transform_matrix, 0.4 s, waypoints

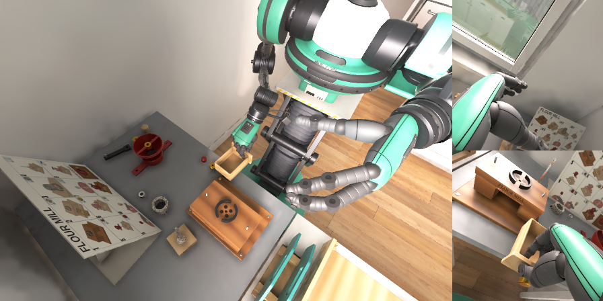R 297 -102 91, 0 7 -100, 99 -12 -1, 1, tips 15 36 124, 16 59 125, 7 46 63, -10 43 56, -22 41 51. L 534 79 535, 33 -88 -35, -93 -37 4, 96, tips 15 12 123, 21 -106 124, 4 -106 125, -13 -107 122, -28 -104 102. Base. Camera 733 87 775, -48 -30 -82, -59 81 5
right matrix: 0.119 0.993 -0.004 0.297 0.990 -0.118 0.072 -0.102 0.071 -0.012 -0.997 0.091; gripper: 0.001; thumb: 0.015 0.036 0.124; index: 0.016 0.059 0.125; middle: 0.007 0.046 0.063; ring: -0.010 0.043 0.056; little: -0.022 0.041 0.051
left matrix: 0.164 -0.930 0.330 0.534 -0.311 -0.366 -0.877 0.079 0.936 0.042 -0.349 0.535; gripper: 0.096; thumb: 0.015 0.012 0.123; index: 0.021 -0.106 0.124; middle: 0.004 -0.106 0.125; ring: -0.013 -0.107 0.122; little: -0.028 -0.104 0.102
base: 0.000 0.000 0.000

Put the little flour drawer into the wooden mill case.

right matrix: 0.161 0.987 -0.002 0.321 0.984 -0.161 0.076 -0.016 0.075 -0.014 -0.997 0.089; gripper: 0.000; thumb: 0.018 0.061 0.113; index: 0.021 0.034 0.113; middle: 0.007 0.045 0.063; little: -0.021 0.041 0.052
left matrix: 0.165 -0.930 0.330 0.534 -0.311 -0.366 -0.877 0.079 0.936 0.042 -0.350 0.535
